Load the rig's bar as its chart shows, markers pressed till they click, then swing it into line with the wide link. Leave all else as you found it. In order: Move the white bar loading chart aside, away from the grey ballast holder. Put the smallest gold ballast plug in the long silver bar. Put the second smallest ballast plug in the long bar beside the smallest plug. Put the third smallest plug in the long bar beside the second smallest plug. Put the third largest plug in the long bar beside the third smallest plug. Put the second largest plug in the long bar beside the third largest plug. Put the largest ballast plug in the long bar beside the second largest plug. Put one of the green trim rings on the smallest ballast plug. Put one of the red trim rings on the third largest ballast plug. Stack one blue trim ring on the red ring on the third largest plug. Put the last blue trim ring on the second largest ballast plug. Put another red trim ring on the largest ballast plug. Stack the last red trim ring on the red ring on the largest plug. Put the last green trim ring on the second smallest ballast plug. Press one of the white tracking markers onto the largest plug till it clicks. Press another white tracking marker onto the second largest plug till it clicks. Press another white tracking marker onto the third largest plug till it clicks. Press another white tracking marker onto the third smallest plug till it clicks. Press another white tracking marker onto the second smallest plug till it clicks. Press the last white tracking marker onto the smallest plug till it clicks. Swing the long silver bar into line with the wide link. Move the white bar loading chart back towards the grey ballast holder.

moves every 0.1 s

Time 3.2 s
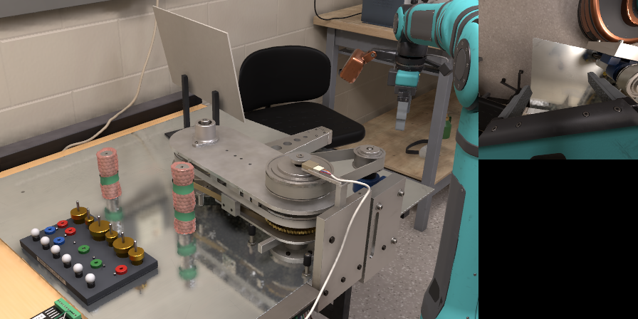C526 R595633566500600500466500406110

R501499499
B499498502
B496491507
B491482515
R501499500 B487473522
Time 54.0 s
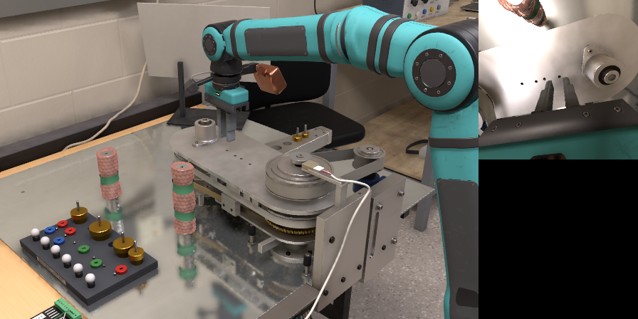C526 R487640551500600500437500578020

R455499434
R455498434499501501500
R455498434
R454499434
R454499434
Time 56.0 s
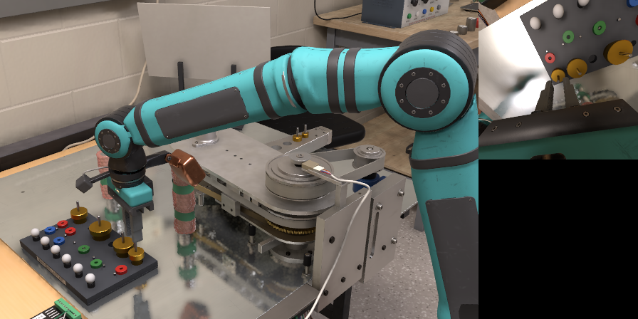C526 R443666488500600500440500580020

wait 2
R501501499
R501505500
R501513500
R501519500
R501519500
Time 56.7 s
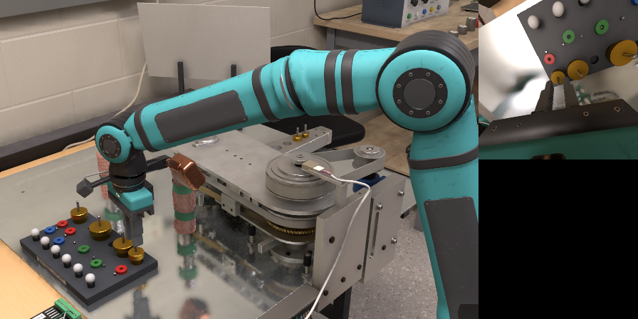C526 R443668488500600500440500580020

R501515499
R501509499
R501505499
hold
hold
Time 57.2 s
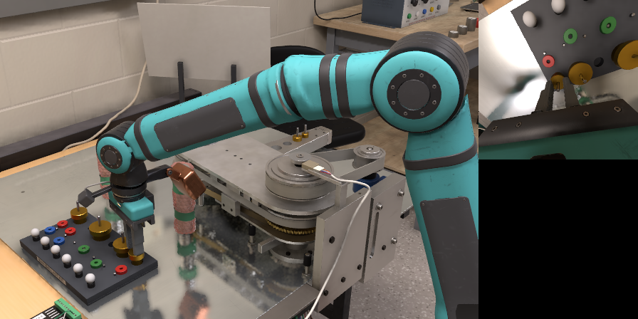C526 R443674488500600500440500580020

hold
R501498500500500500480
hold
hold
hold
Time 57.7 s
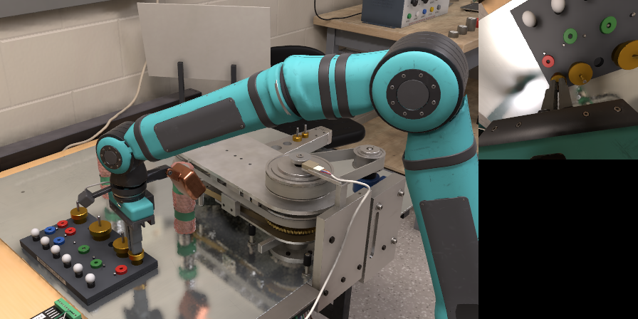C526 R443674488500600500440500580005

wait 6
R502495500
R502490500
R502475500
R502459500
R504441502
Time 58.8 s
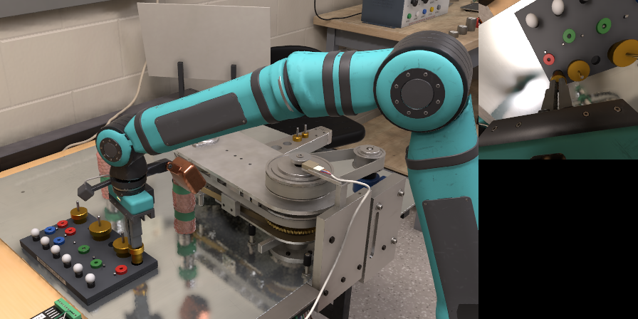C526 R443670488500600500440500580005

R506429504
R511423509
R517424514500499500500
R528432523
R537443532
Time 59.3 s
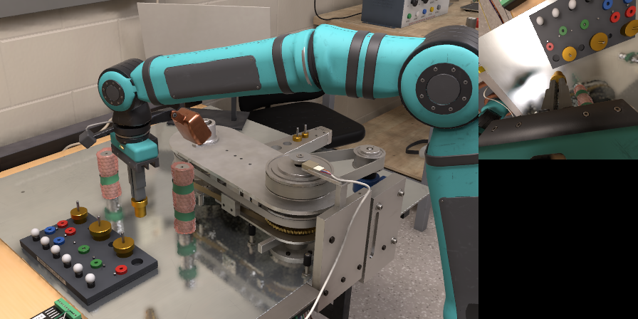C526 R448642492500600500439500580005

R547460541
R554476547500499500500
R559488550
R560495552
R561497553
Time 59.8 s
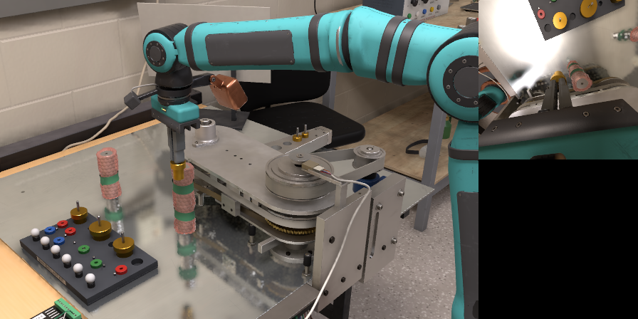C526 R465632508500600499439500579005

R561498553501499500500
R561499553
R561499554
R560499555
R558499557
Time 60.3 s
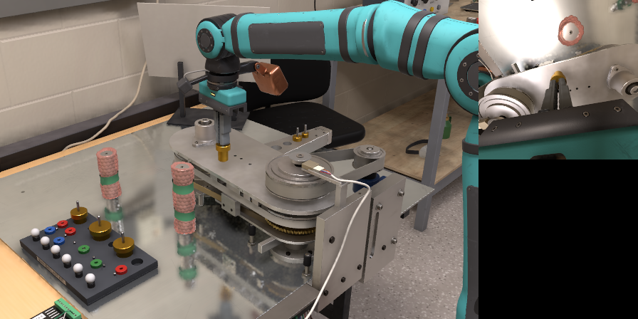C526 R490632531499600499438500578005

R555499559500499499500
R551499562
R547499566
R543499569501499500500
R538500572
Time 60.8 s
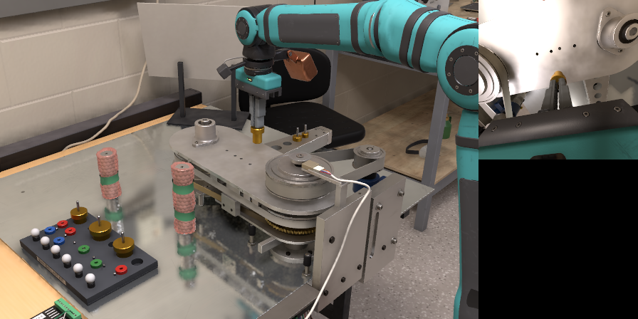C526 R508632556500600499437501578005

R534499573
R530499575
R528499576501499500500
R527499577
R527500577
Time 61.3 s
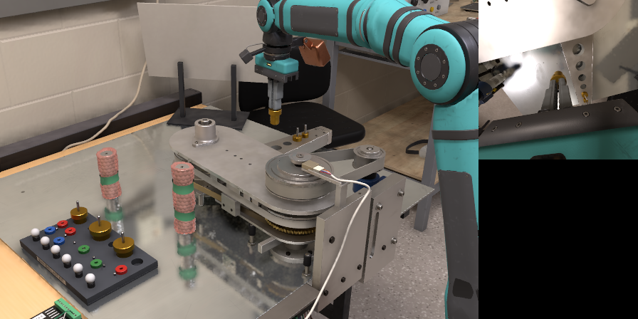C526 R519631585499600499436500577005

R527503576
R526510573
R523526564500499500500
R519543552
R513558536
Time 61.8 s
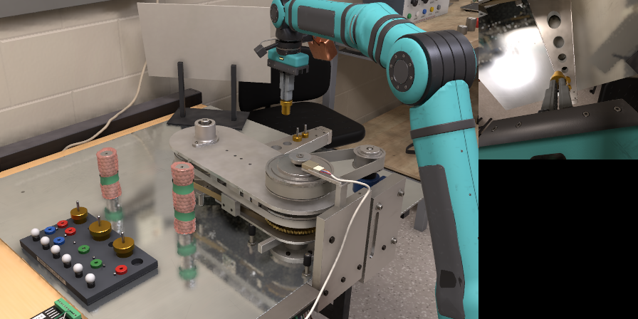C526 R528638612499600499435500576005

R509564523
R505557512501499500500
R503544505
R502528501
R501516500
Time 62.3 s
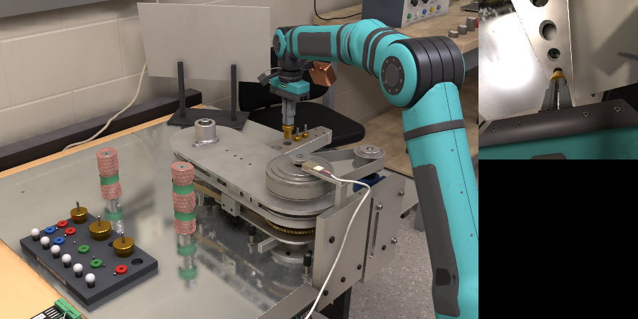C526 R530659618500600500435500576005

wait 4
R501498499
hold
hold
R501498499
R501499498
R501501498
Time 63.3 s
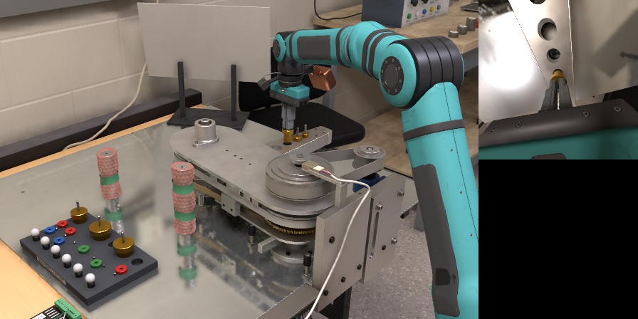C526 R530661618500600500435500576005

R501503499
R501505499
R501506499
R501506499
R501505499
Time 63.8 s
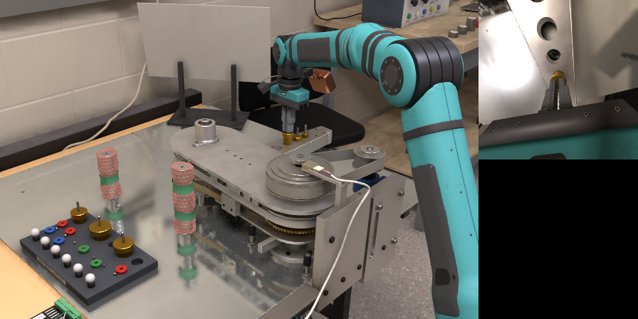C526 R530663618500600500435500576005

R501505500
R501505500
R501505500
R501505499
R501505499
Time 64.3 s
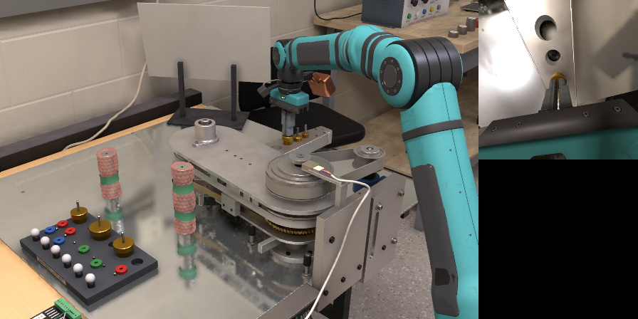C526 R530666618500600500435500576005

R501506499
R501506499
R501506499
R501504499
hold
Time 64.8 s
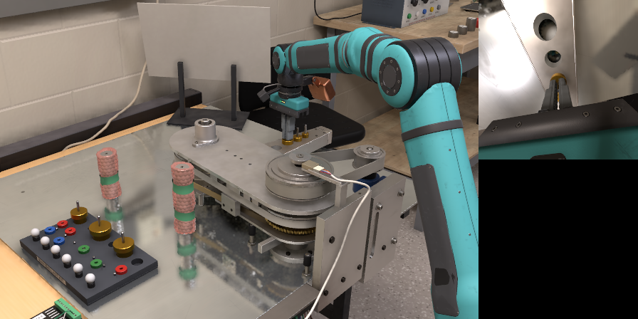C526 R530669618500600500435500576005

hold
hold
hold
R501499500500500500515
hold
hold
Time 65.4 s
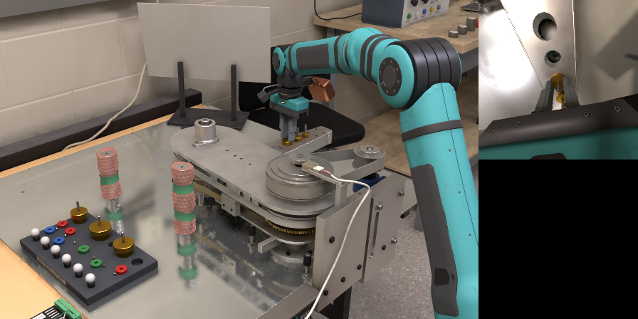C526 R530669618500600500435500576020

hold
R501497499
R501495499
R501484499
R501469499
R497452498
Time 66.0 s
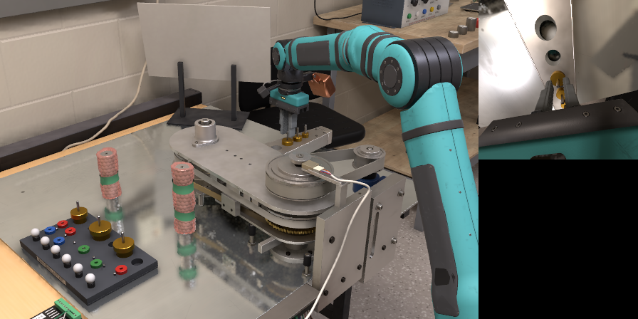C526 R530664618500600500435500576020

R492438494
R480434489
R467439481
R453453474
R443470468
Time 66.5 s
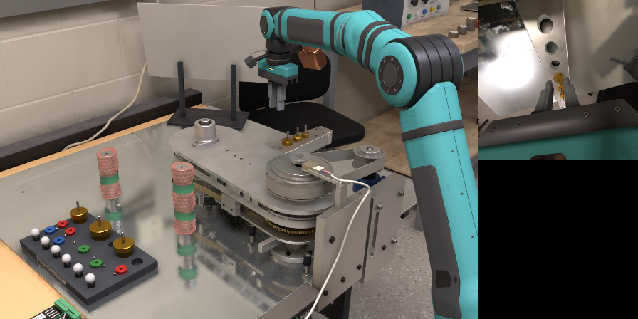C526 R519642612500600500435500576020

R436483465
R433492463
R431496463
R431498463
R431498463
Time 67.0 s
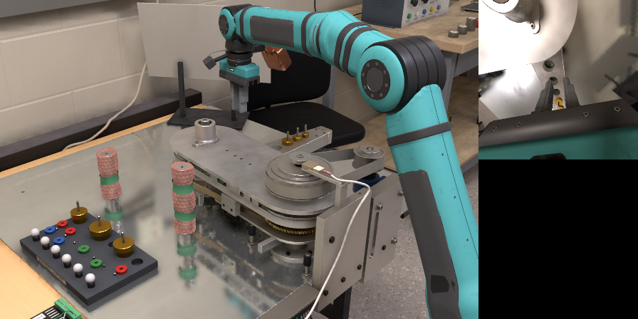C526 R496640599500600500435500576020

R431498462
R431498462
R431499462
R432499462
R431499462
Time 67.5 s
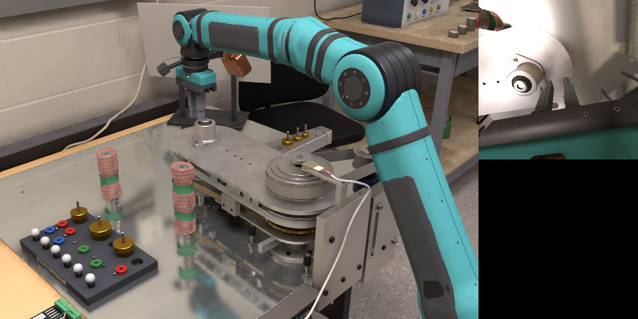C526 R466640583500600500435500576020

R432498461
R433498459
R434498457
R436499455
R438498452
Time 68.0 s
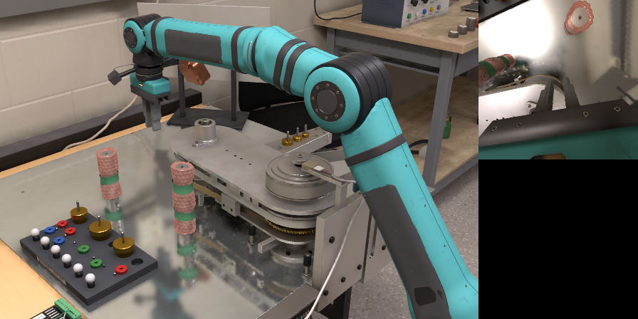C526 R443640569500600500435500576020

R440499449
R443499446
R445499443
R447498442
R448500440
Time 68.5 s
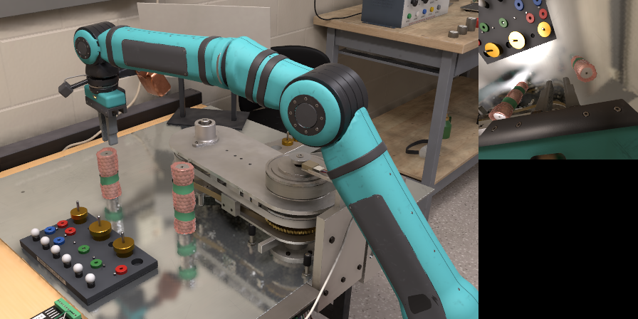C526 R420640548500600500435500576020

R452510443
R457526449
R467543459
R477556471
R487557482
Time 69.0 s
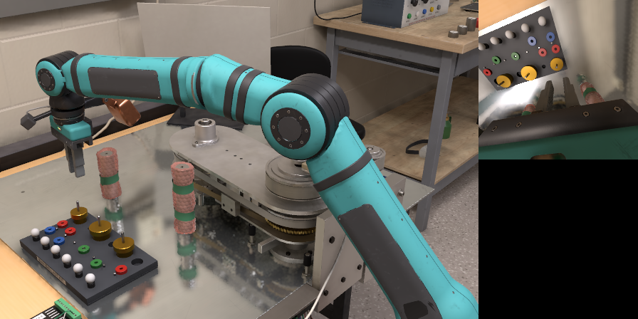C526 R404654529500600500435500576020

R494549491
R498535496
R500520497
R501509498
R501503499
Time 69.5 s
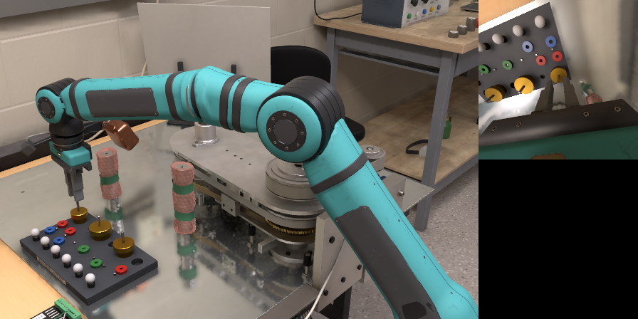C526 R403666527500600500435500576020

hold
hold
hold
hold
R501501500
R501505500
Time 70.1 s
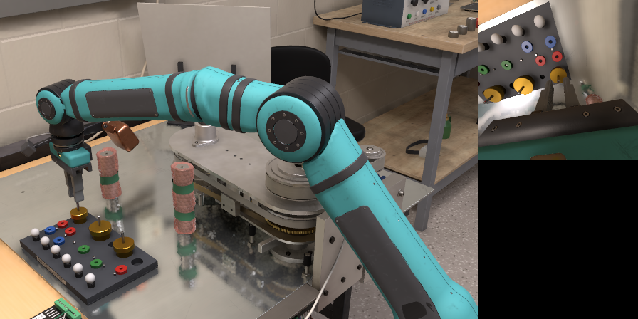C526 R403666527500600500435500576020

R501512500
R501518500
R501519500
R501516500
R501509500
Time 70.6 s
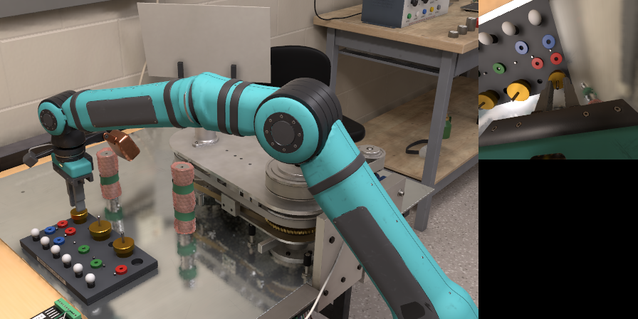C526 R402673527500600500435500576020

R501504499
R501501499
hold
R501499499500501500480
hold
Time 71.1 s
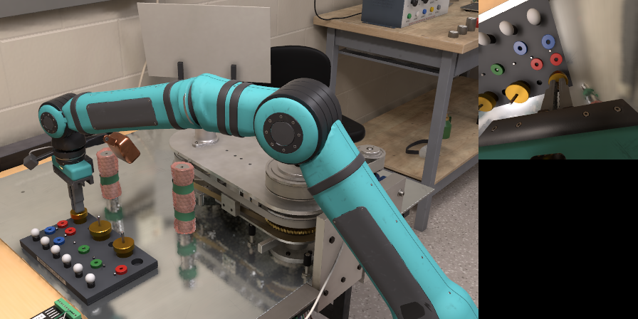C526 R402674527500600500435500576006

hold
R501498500500500500500
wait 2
R501495500
R501490500
R501475500
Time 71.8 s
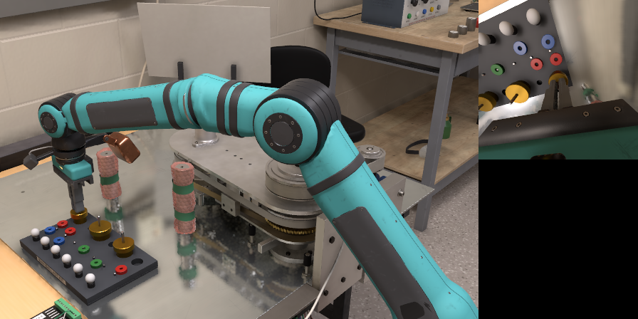C526 R402674527500600499435501576005

R502458500
R503440502
R506428504
R510423510
R516424516
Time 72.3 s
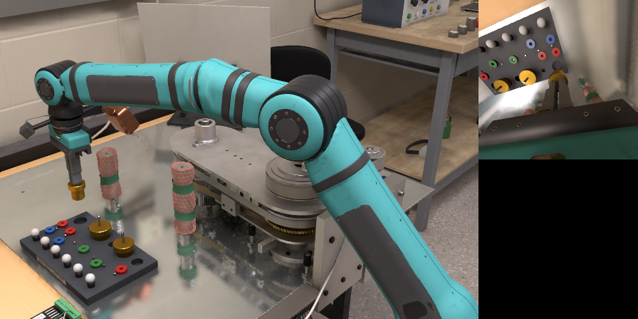C526 R404653529500600500435500576005

R524431526
R533442536
R542459545
R548475552
R553487555
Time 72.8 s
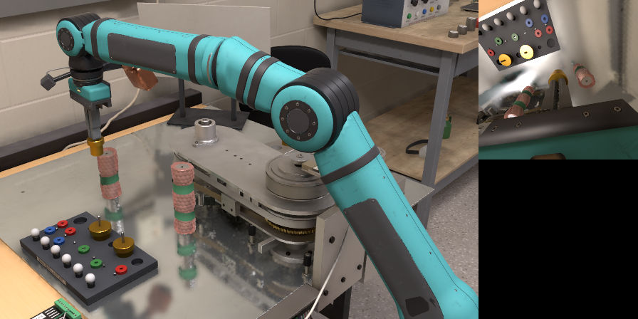C526 R416633543500600499435500576005

R556493556
R559496555
R561497553
R563498549
R565497546
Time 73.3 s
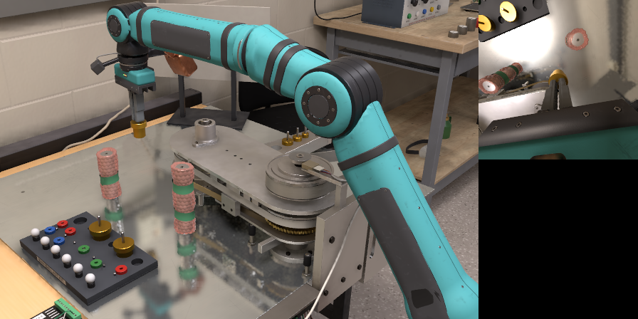C526 R437632565500600499435500576005

R568497542
R570497540
R572498538
R573497536
R573498535
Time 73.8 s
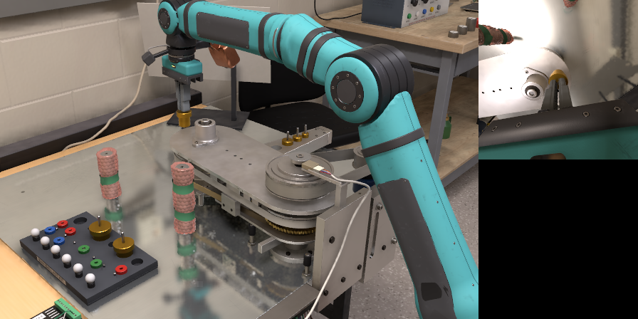C526 R463632581500600499435500576005

R573497534
R573497534
R573498535
R573497535
R573498535
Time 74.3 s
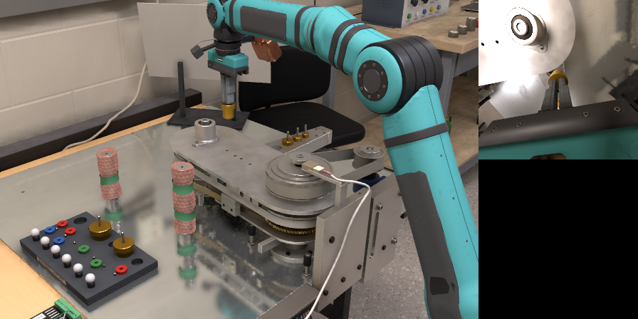C526 R491632595500600499435500576005

R572501534
R570508533
R561524529
R551542523
R536557516
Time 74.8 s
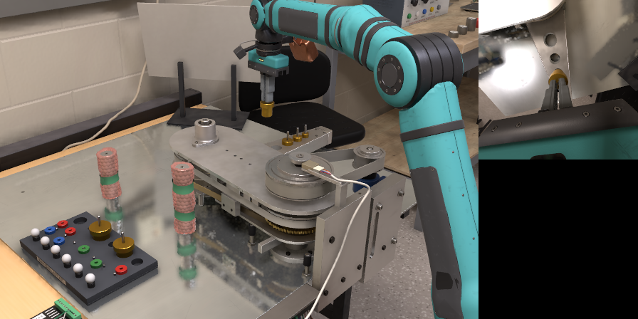C526 R516638608500600499435500576005

R523563510
R513556505
R506543501
R503526500
R502514499
